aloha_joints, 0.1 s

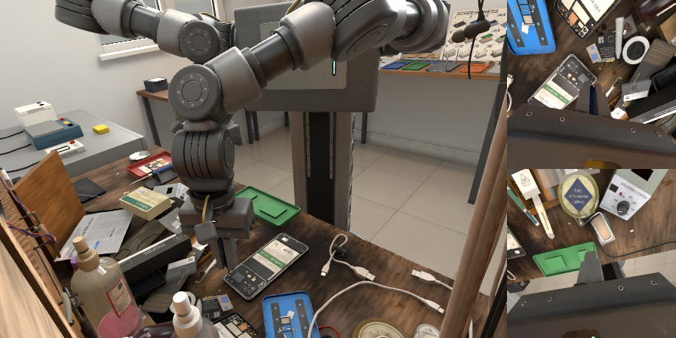R joints 112 18 -111 136 -66 5 50, 367 -140 92, 0 0 -100, -42 -91 0, 0. L joints 102 -14 -126 60 -60 30 -3, 587 -32 43, 0 0 -100, 16 -99 0, 8. Torso joints 618. Base. Camera 915 199 425, -80 -38 -47, -37 92 -11
[1.789, -0.253, -2.204, 1.039, -1.050, 0.519, -0.046, 0.08, 1.955, 0.315, -1.939, 2.377, -1.145, 0.084, 0.877, 0.00, 0.618, 0.000, 0.000, 0.000]

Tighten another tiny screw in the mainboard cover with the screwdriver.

[1.781, -0.256, -2.206, 1.030, -1.051, 0.518, -0.548, 0.00, 1.952, 0.315, -1.940, 2.375, -1.145, 0.082, 0.875, 0.00, 0.619, 0.000, 0.000, 0.000]
